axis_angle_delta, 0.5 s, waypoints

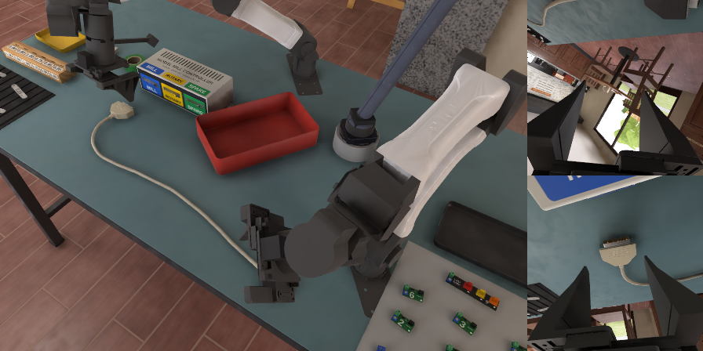R 541 -190 57, 17 18 -97, -73 68 0, 75. L 289 330 110, 79 -25 -56, 5 94 -34, 75. Camera 322 619 665, -11 -64 -76, -99 14 3

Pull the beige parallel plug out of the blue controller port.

right position: 0.6 1.0 -4.4; rotation: 0.31 -0.42 -0.85 0.8; gripper: 6.8
